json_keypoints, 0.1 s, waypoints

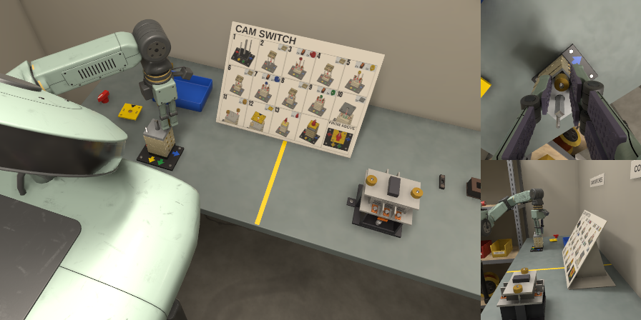R 584 91 129, 0 0 -100, -65 -76 0, 21. Base. Camera -18 -299 885, 57 17 -80, 32 -95 2
{"arm": {"points": [583.7, 90.7, 249.1, 597.3, 106.5, 129.2, 570.4, 75.5, 129.1]}, "base": [0.0, 0.0, 0.000]}

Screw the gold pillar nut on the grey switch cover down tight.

{"arm": {"points": [583.4, 90.5, 249.7, 582.2, 111.6, 129.8, 584.6, 70.5, 129.6]}, "base": [-0.3, -0.3, 0.000]}
